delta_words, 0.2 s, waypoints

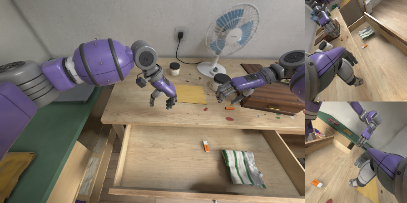R 325 373 332, -22 97 0, -97 -22 2, 51, tips 15 14 124, 21 80 125, 4 80 125, -13 80 122. L 33 373 306, -22 98 0, -98 -22 -2, 53, tips 15 -13 125, 21 -81 125, 4 -81 126, -13 -82 121. Base. Head 0 49. Camera 652, 0 75 66, 100 0 0

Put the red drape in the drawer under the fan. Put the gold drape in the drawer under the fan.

R left 2 up 1 near 1 tipaway 0 open 1t500500500i500500500m500500500r500500500 L left 2 near 1 tipaway 0 open 1t500500500i500500500m500500500r500500500 B488507548 E500500
